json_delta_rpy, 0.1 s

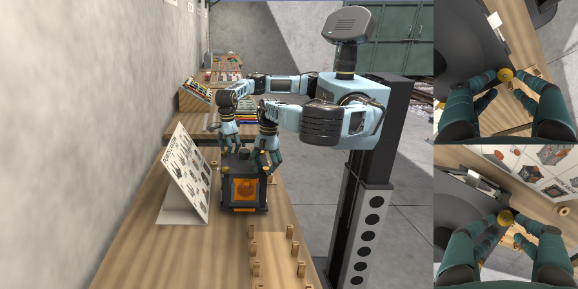R 468 -23 195, -7 -4 -100, 48 -88 0, 29, tips 18 -23 131, 19 23 131, -19 22 131, -19 -22 131. L 345 150 197, 4 7 -100, -85 52 0, 29, tips 19 23 131, 19 -22 131, -19 -22 131, -19 22 131. Base. Camera 492 1059 676, 2 -92 -39, -100 -2 0

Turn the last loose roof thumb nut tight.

{"right": {"position": {"x": 3.6, "y": -1.9, "z": 0.2}, "rotation": {"roll": 0.0, "pitch": 0.0, "yaw": 12.7}}, "left": {"position": {"x": -3.6, "y": 0.0, "z": 0.0}, "rotation": {"roll": 0.1, "pitch": -0.2, "yaw": 12.5}}}
